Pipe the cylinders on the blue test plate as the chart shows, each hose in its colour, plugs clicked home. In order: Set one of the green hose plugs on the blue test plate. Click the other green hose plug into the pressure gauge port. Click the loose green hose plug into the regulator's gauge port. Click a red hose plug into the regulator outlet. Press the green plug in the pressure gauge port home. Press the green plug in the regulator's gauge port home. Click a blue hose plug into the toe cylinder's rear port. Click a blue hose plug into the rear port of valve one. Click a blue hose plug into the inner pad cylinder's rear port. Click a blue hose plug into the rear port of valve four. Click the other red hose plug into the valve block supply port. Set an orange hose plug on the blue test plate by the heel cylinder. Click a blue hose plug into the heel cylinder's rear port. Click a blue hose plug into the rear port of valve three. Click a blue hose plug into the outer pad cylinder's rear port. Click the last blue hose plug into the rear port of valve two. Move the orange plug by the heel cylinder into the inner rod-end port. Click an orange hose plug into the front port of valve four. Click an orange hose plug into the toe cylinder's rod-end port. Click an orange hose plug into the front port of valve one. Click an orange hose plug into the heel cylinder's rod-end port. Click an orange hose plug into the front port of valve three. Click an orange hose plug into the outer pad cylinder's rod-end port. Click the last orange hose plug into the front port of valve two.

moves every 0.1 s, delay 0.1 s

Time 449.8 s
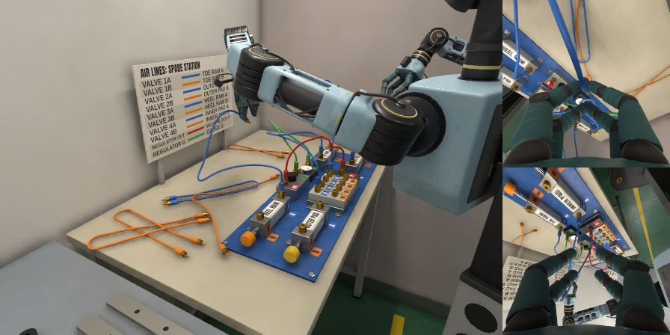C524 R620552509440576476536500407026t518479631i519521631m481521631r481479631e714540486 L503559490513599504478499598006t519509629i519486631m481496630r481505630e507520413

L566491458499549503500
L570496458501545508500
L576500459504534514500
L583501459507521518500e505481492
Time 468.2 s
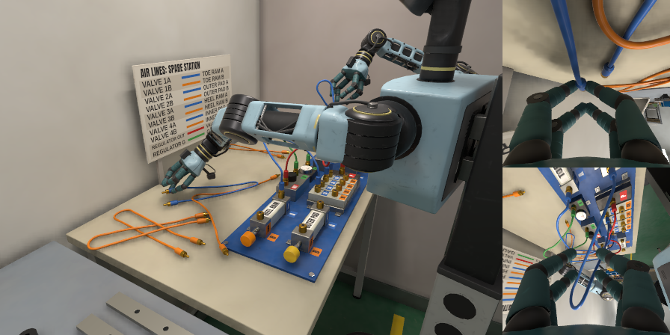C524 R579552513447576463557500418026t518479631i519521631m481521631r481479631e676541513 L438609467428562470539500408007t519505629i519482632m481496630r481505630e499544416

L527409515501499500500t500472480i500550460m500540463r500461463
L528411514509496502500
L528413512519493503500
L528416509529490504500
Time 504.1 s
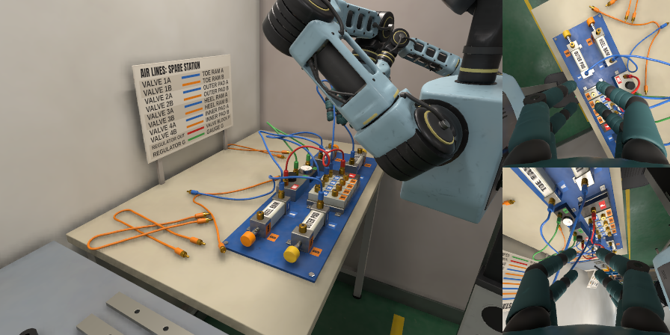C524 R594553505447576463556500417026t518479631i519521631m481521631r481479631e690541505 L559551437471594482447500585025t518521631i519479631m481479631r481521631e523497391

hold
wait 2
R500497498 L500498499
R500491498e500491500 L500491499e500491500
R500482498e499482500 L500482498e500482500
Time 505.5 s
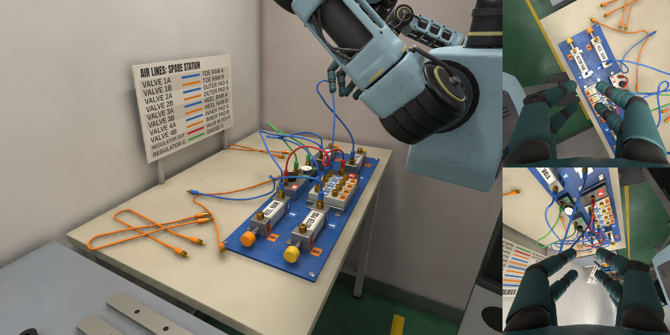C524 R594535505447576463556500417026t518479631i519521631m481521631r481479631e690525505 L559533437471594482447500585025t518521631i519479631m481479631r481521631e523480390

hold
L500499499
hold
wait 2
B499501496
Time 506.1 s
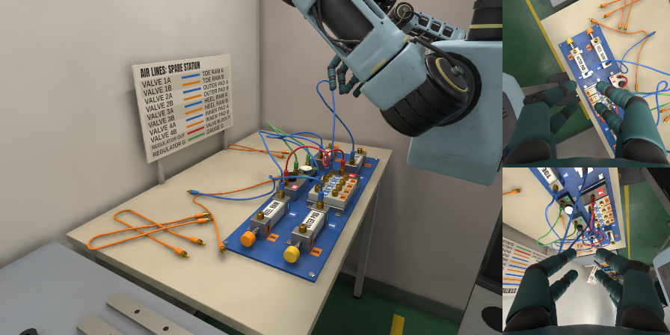C524 R594534505447576463556500417026t518479631i519521631m481521631r481479631e690522505 L559532437471594482447500585025t518521631i519479631m481479631r481521631e523478390

B497503484
B494506467
B491509451
B488511441
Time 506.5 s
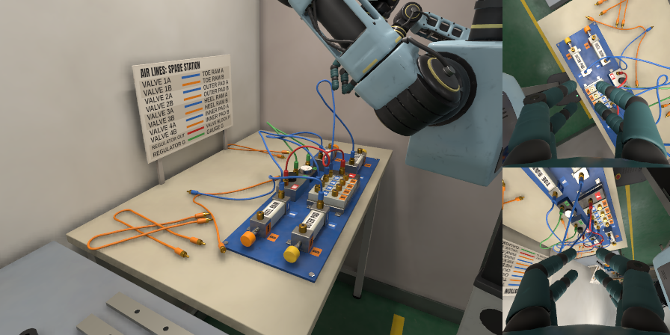C524 R601534505445576467551500414026t518479631i519521631m481521631r481479631e695522499 L562532439470594484452500588025t518521631i519479631m481479631r481521631e523477393

B487512437
B488512439
B490510448
B493507463
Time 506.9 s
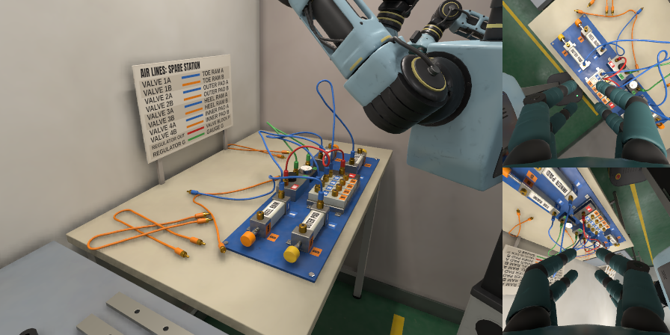C524 R622534498439576478534500406026t518479631i519521631m481521631r481479631e713522477 L572532441468594490469500595025t518521631i519479631m481479631r481521631e524477404

B497503481
hold
hold
hold
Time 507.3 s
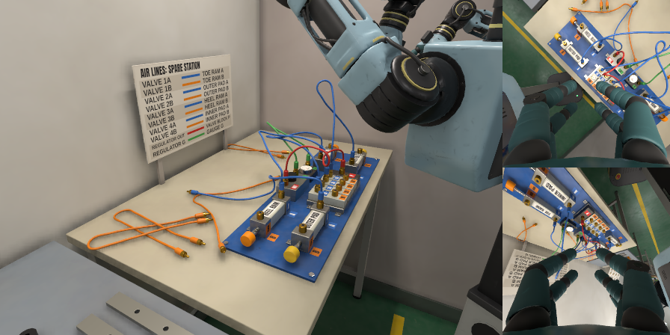C524 R626534497438576481530500404026t518479631i519521631m481521631r481479631e718522468 L574532442467594491474500597025t518521631i519479631m481479631r481521631e525478408

hold
L494500498500502500500
L486502501499506500500e495499494
L473505505497513501500e488501488
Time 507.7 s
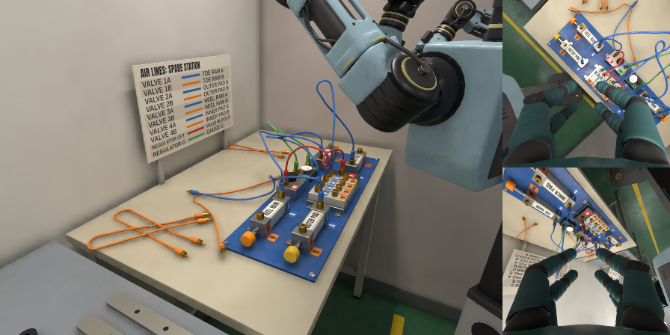C524 R627534497438576481530500404026t518479631i519521631m481521631r481479631e718522468 L573532442467594492475500597025t518521631i519479631m481479631r481521631e525478408

L461507508495520501500e481505485
L449509510493527502500e476507480
L440510511492533503500e471511478
L437510510490537504500e472511475
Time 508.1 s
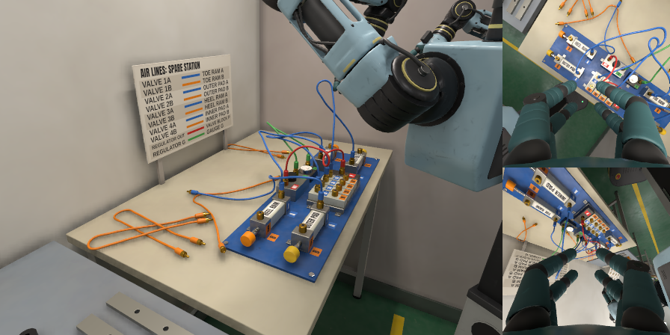C524 R626534497438576481530500404026t518479631i519521631m481521631r481479631e718522468 L560535446465593494498506600025t518521631i519479631m481479631r481521631e519479403

L436510510489540505500e474512474
L437510510488541506500e475515476
L438510510488541506500e475518477
L439509510487542507500
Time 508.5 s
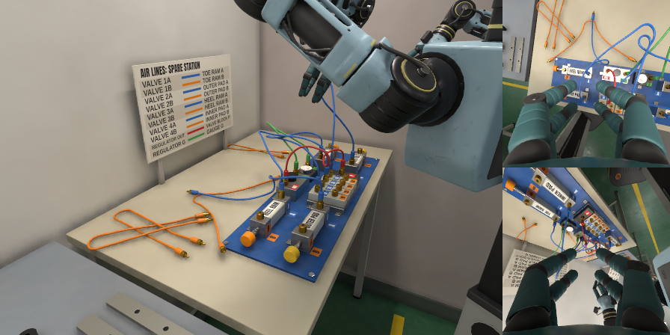C524 R626534497438576481530500404026t518479631i519521631m481521631r481479631e718522468 L539538450459591499540519590025t518521631i519479631m481479631r481521631e510483395

L439509510486542508500
L439508510485542509500
L440508510484542510500
L440507511483541510500
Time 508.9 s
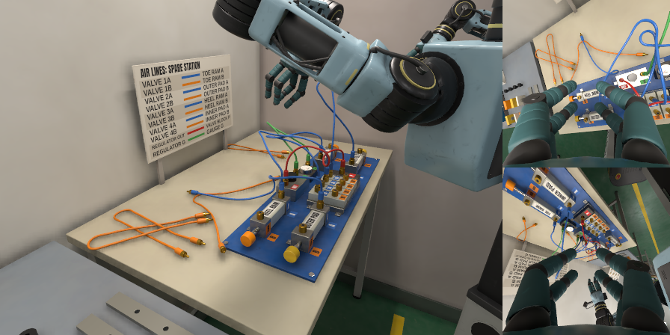C524 R626534497438576481530500404026t518479631i519521631m481521631r481479631e719522468 L519541454453588505574536557025t518521631i519479631m481479631r481521631e503490388

L440507512483541511500e489514483
L441506513482541512500e490515486
L441505514482541512500
L441505515481540513500
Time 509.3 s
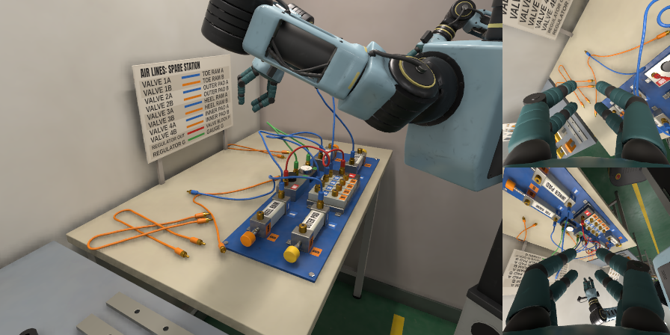C524 R626534497438576481530500404026t518479631i519521631m481521631r481479631e719522468 L499544458447584511585552510025t518521631i519479631m481479631r481521631e498495382

L441506516480539514500
L442507516480539514500
L443509517479538515500
L445514517479538515500
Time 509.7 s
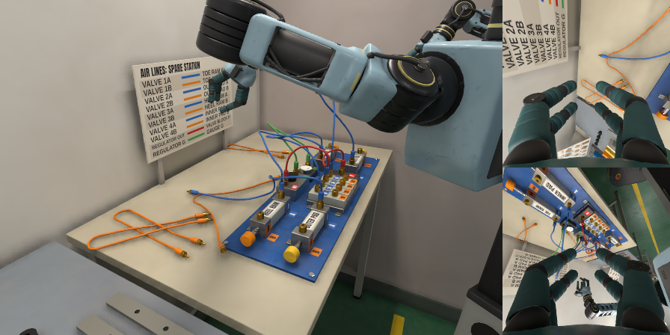C524 R626534497438576481530500404026t518479631i519521631m481521631r481479631e719522468 L480546464442580517571559462025t518521631i519479631m481479631r481521631e496500380

L449520517479537516500
L455529517478536517500e496516507
L462538515478535517500
L472547513477535518500
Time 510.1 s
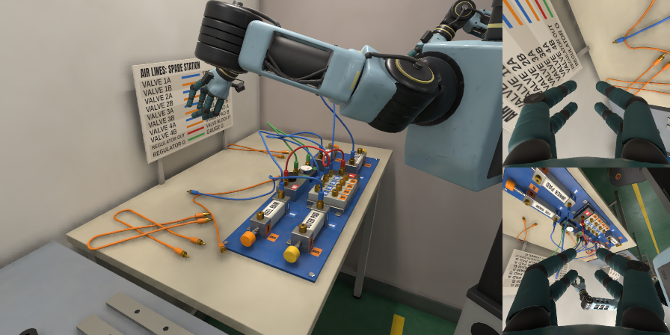C524 R626534497438576481530500404026t518479631i519521631m481521631r481479631e719522468 L463553470437574522537554424025t518521631i519479631m481479631r481521631e495503381

L481553510477534518500e497520512
L490558508477533518500e497524512
L496562506477531518500
L500566506478530517500
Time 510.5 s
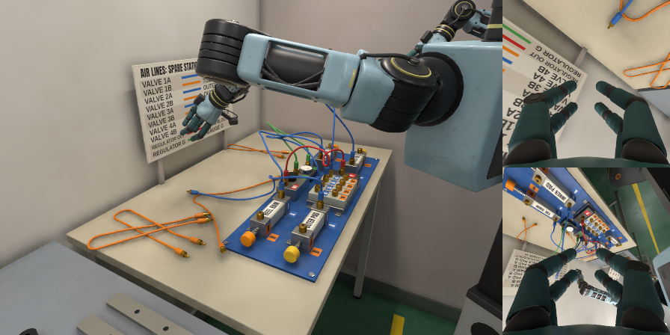C524 R626534497438576481530500404026t518479631i519521631m481521631r481479631e719522468 L456571474432568528495534406025t518521631i519479631m481479631r481521631e494510385

L501568505478528517500
L501567504482523514500
L502561503486518511500
L502549502491511507500
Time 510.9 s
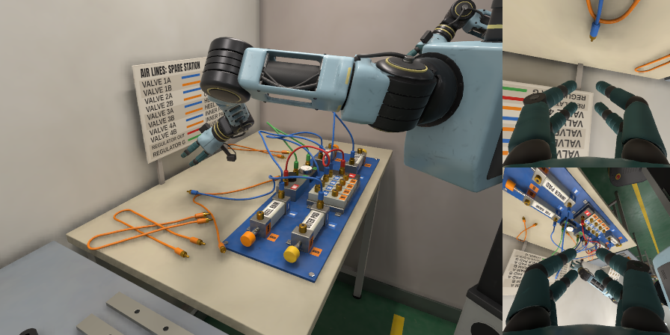C524 R626534497438576481530500404026t518479631i519521631m481521631r481479631e718522468 L456592476429563533463507407025t518521631i519479631m481479631r481521631e494517391

L502535500
L501519500
L501508499
L501503499
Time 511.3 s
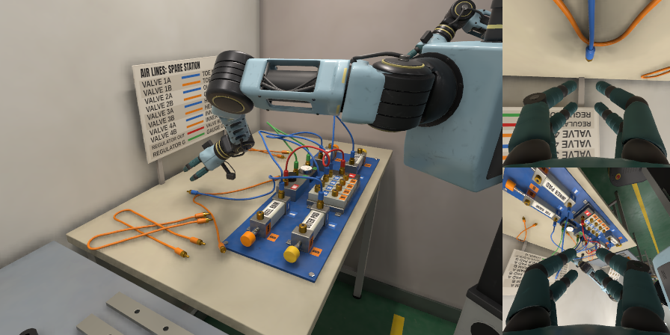C524 R626534497438576481530500404026t518479631i519521631m481521631r481479631e718522468 L456604477429562534457500410025t518521631i519479631m481479631r481521631e496523397

hold
hold
hold
L499502499t500498500i500505499m500504499r500495499
L498505498t500491497i500516495m500515495r500484495
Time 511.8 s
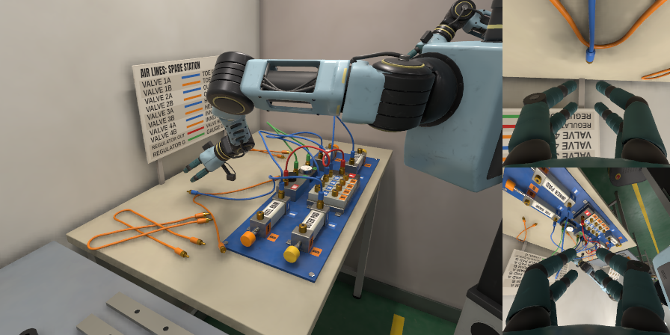C524 R626534497438576481530500404026t518479631i519521631m481521631r481479631e718522468 L456604477429562534457500410025t518521631i519479631m481479631r481521631e496523397

L496512498500501500500t500496499i500507498m500507498r500493498
L494518497500502500500t500489497i500516494m500517494r500483494
L493525497t500503502i500493502m500494502r500507502
L493527497501502500500
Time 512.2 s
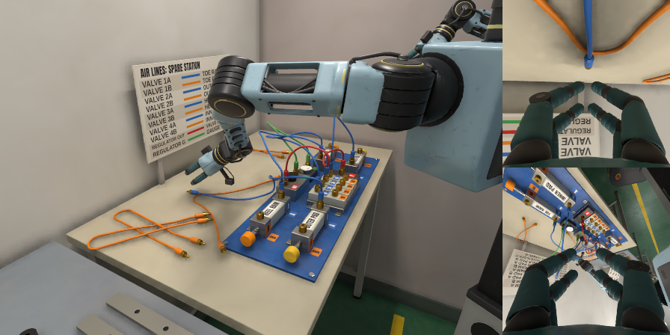C524 R626534497438576481530500404026t518479631i519521631m481521631r481479631e719522468 L454608477429562535456500410004t518512629i519492628m481492627r481508628e496525398

L496524497
L499519498i500494502m500494502
L500512498500500500500
L500507499
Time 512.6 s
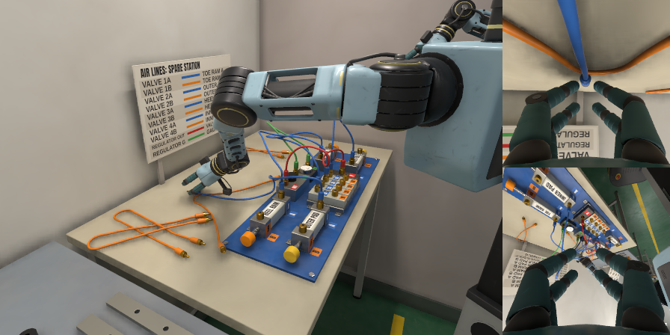C524 R626534497438576481530500404026t518479631i519521631m481521631r481479631e719522468 L453616476430561536455500411019t518518631i519482631m481482631r481517631e497530400

hold
L500501499
hold
hold
L500501499t500495500i500505500m500505500r500496500
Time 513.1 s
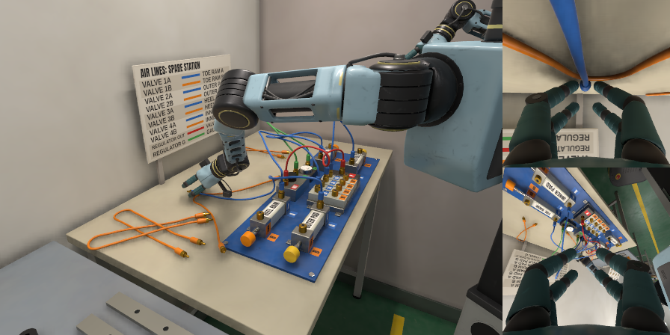C524 R626534497438576481530500404026t518479631i519521631m481521631r481479631e719522468 L453618476430562536455500411020t518518631i519482631m481482631r481518631e498531401

L500503499
Lt500495500i500505500r500496500
Lt500495500i500505500m500505500r500496500
L500503498t500497500i500506500m500505500r500496500
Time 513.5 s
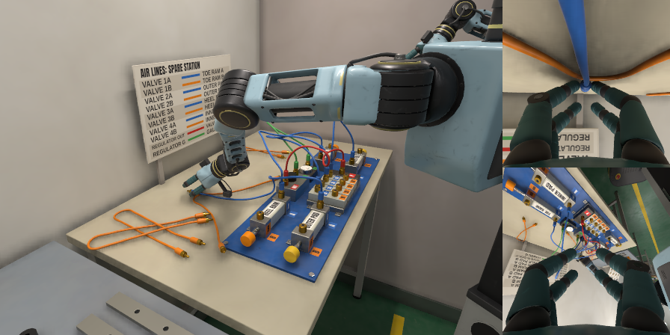C524 R627534497438576481530500404026t518479631i519521631m481521631r481479631e718522468 L453618476430561536455501411013t518514631i519484631m481486631r481515631e498532401

Lt500500499i500501499m500505500r500496500
Lt501501499i500501499m500505500r500496500
Lm500505500r500496500
Lm500505500r500496500
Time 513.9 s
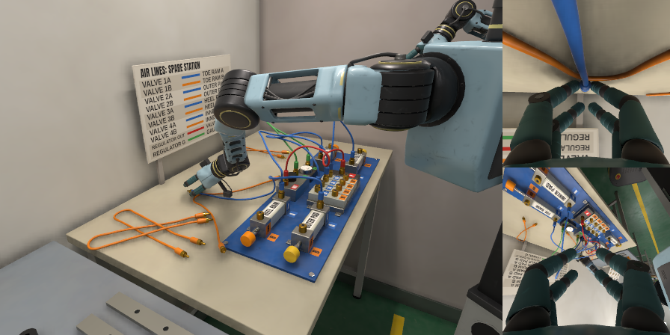C524 R627534497438576481530500404026t518479631i519521631m481521631r481479631e718522468 L453618476430561536455501411013t518513631i519484631m481491631r481510631e498532401

L500502498i500501500r500496500
L500498498t500501500m500501500r500498500
L500490497499499499500t500488495i500520491m500518489r500482490
L500470494498491495500t500476487i500537477m500535474r500466475
